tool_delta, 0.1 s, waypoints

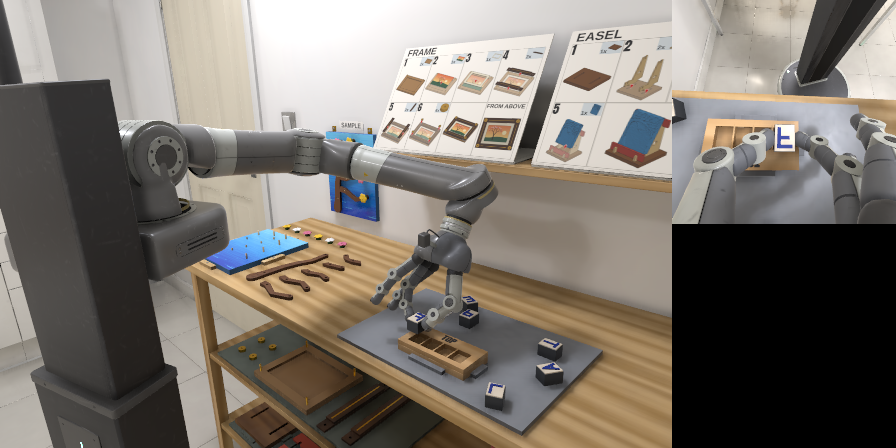R 139 474 867, -44 84 -33, -65 -4 76, 22, tips 0 -23 176, 30 95 176, 0 22 178, -30 95 176. Camera 555, -2 30 95, 100 6 0

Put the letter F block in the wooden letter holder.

R500500500501501499486t500514495i500500500m500478491r500500500
